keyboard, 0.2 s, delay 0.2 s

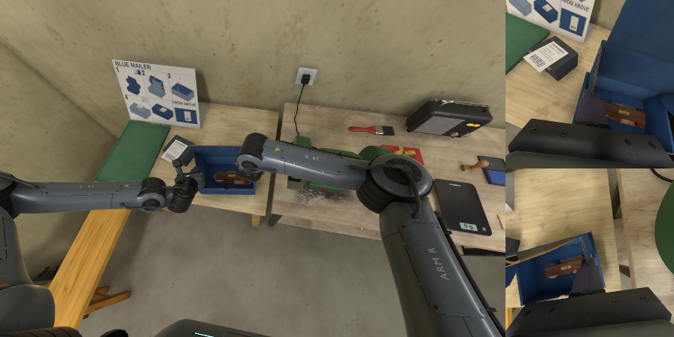R -4 648 311, 2 89 46, 100 3 -9, 2. L -226 668 301, -3 66 75, 100 -3 7, 2. Base. Camera 832, 0 91 42, 100 0 0

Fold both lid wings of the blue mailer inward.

R> a1 f7 s5 i3 x1 L> f6 s4 i3 x2
